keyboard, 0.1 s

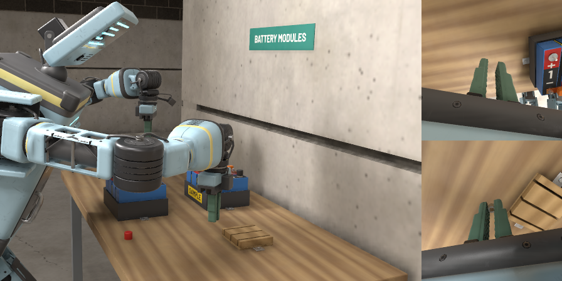R 19 407 1191, 0 100 -1, 40 1 92, 9. L -221 298 1731, -1 100 0, -2 0 -100, 13. Base. Camera 495, 0 17 98, 100 -3 0

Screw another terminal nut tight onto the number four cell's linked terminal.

R> a21 r6 w17 q8 x9
